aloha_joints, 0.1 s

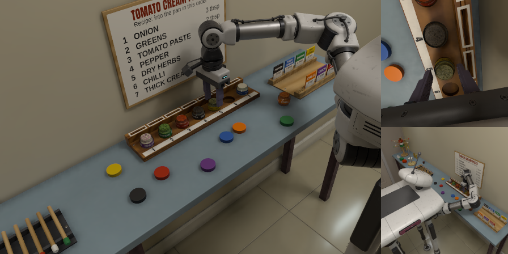R joints 49 109 -81 107 111 -93 149, 698 62 772, -1 0 -100, 100 1 -1, 48. Torso joints 364. Base. Camera 16 618 1379, 65 -43 -63, -61 -79 -8
[0.851, 1.903, -1.419, 1.859, 1.939, -1.616, 2.605, 0.44, 0.364, 0.000, 0.000, 0.000]

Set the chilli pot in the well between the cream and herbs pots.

[0.875, 1.921, -1.381, 1.856, 1.966, -1.646, 2.593, 0.53, 0.364, 0.000, 0.000, 0.000]
